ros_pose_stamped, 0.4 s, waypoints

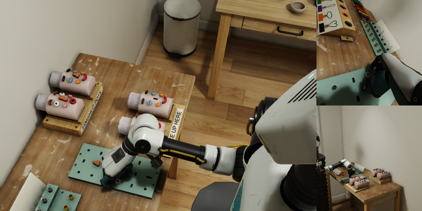R 398 -223 21, 4 4 -100, 71 70 5, 11, tips 17 28 106, 17 66 108, 7 43 74, -10 40 66, -22 39 60. Base. Camera 140 286 1107, 15 -60 -78, -97 -25 1
pose: {position: {x: 0.3982, y: -0.2226, z: 0.0210}, orientation: {x: 0.388, y: 0.921, z: 0.024, w: 0.012}}
gripper: {position: 0.0112}
thumb: {thumb_x: 0.0170, thumb_y: 0.0282, thumb_z: 0.1061}
index: {index_x: 0.0175, index_y: 0.0656, index_z: 0.1077}
middle: {middle_x: 0.0065, middle_y: 0.0431, middle_z: 0.0738}
ring: {ring_x: -0.0098, ring_y: 0.0403, ring_z: 0.0659}
little: {little_x: -0.0218, little_y: 0.0387, little_z: 0.0599}
base: {forward: 0.0000, left: 0.0000, turn_left: 0.000}

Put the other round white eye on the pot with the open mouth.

pose: {position: {x: 0.3988, y: -0.2223, z: 0.0098}, orientation: {x: 0.388, y: 0.921, z: 0.024, w: 0.012}}
gripper: {position: 0.0118}
thumb: {thumb_x: 0.0169, thumb_y: 0.0281, thumb_z: 0.1061}
index: {index_x: 0.0174, index_y: 0.0654, index_z: 0.1077}
middle: {middle_x: 0.0065, middle_y: 0.0432, middle_z: 0.0740}
ring: {ring_x: -0.0099, ring_y: 0.0400, ring_z: 0.0658}
little: {little_x: -0.0216, little_y: 0.0387, little_z: 0.0600}
base: {forward: -0.0001, left: 0.0000, turn_left: 0.000}
